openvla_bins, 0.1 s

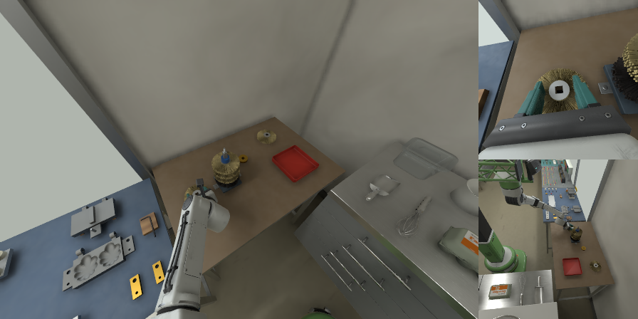R -183 144 683, -48 -14 87, 81 -44 37, 56. Base. Head -31 50. Camera 649, 0 -64 -77

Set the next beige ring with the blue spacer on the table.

129 128 127 128 128 128 151 128 128 128 128 128
